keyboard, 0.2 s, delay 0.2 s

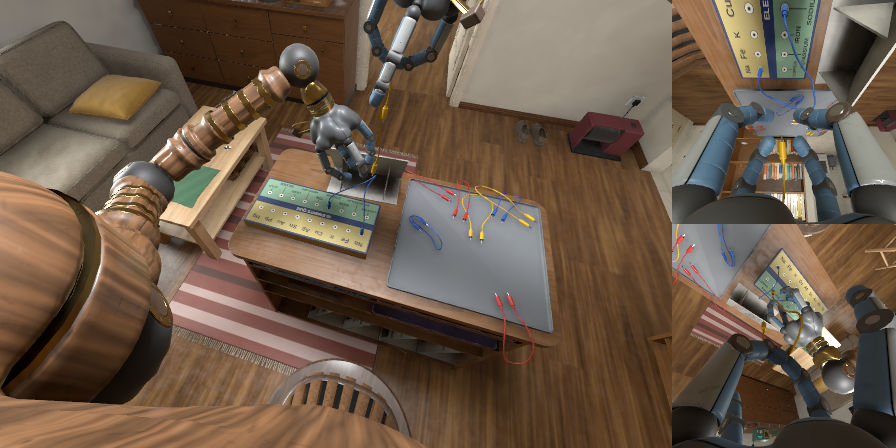R 105 285 557, -25 97 8, -92 -26 30, 0, tips 0 -7 163, 116 0 177, 0 8 163, -127 0 173. L 56 554 552, 47 87 -16, -37 36 86, 46, tips 0 32 179, 33 0 179, 0 -33 179, -33 0 179. Base. Camera 811, 0 83 55, 100 0 0

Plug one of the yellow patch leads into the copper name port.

L> d16 r7 s5 j3 x14 thumb 0 -3 0 index -3 0 0 middle 0 2 0 ring 2 0 0
